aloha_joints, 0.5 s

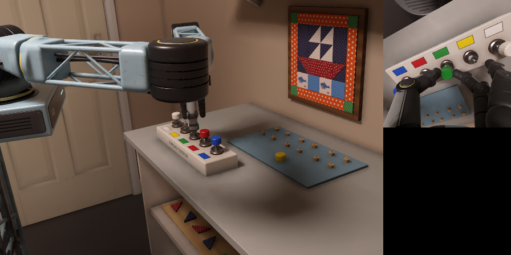R joints 41 93 88 125 -93 90 5, 562 157 99, 1 0 -100, 20 98 0, 24, tips 0 -25 175, 30 95 176, 0 22 178, -30 98 176. Torso joints 562. Base. Camera 351 -1066 541, 15 93 -35, 98 -19 -8
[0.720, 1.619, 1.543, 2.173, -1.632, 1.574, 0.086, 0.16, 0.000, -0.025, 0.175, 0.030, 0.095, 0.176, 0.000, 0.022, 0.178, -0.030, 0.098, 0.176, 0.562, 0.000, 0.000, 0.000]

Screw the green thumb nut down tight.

[0.719, 1.639, 1.552, 2.173, -1.643, 1.596, 0.877, 0.06, 0.000, -0.017, 0.173, 0.030, 0.096, 0.175, 0.000, 0.008, 0.173, -0.030, 0.097, 0.176, 0.564, 0.000, 0.000, 0.000]
